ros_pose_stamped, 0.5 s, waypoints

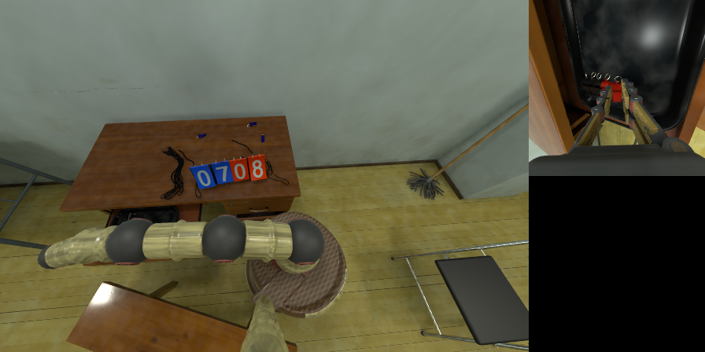R 625 583 37, 38 -26 -89, -74 49 -46, 19. Base. Camera 30 158 937, 39 -32 -86, -63 -78 1
pose: {position: {x: 0.6248, y: 0.5830, z: 0.0368}, orientation: {x: -0.461, y: 0.855, z: -0.209, w: 0.108}}
gripper: {position: 0.0192}
base: {forward: 0.0000, left: 0.0000, turn_left: 0.000}

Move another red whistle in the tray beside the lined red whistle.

pose: {position: {x: 0.6271, y: 0.5823, z: 0.0374}, orientation: {x: -0.462, y: 0.855, z: -0.209, w: 0.108}}
gripper: {position: 0.0307}
base: {forward: 0.0002, left: 0.0000, turn_left: 0.000}
